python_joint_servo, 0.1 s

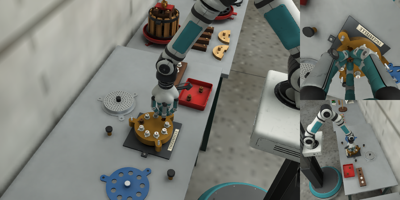R joints -5 35 119 0 25 -69, 505 43 106, 0 0 -100, 27 96 0, 11, tips 0 -13 146, 13 -4 146, 8 11 146, -8 12 146, -13 -5 145. Torso joints 833. Base. Camera 230 870 1010, 27 -67 -69, -92 -39 2
arm.servo_j([-0.093, 0.612, 2.084, 0.002, 0.442, -1.204])
arm.gripper.move(0.011)
arm.move_thumb(0.000, -0.013, 0.146)
arm.move_index(0.013, -0.004, 0.146)
arm.move_middle(0.008, 0.011, 0.146)
arm.move_ring(-0.008, 0.012, 0.146)
arm.move_little(-0.013, -0.005, 0.145)
torso.move(0.833)
base.move(0.000, 0.000, 0.000)

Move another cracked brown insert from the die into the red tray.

arm.servo_j([-0.064, 0.538, 2.106, 0.003, 0.497, -1.233])
arm.gripper.move(0.000)
arm.move_thumb(0.000, -0.001, 0.140)
arm.move_index(-0.003, 0.001, 0.137)
arm.move_middle(-0.002, -0.002, 0.136)
arm.move_ring(0.002, -0.003, 0.136)
arm.move_little(0.001, 0.000, 0.137)
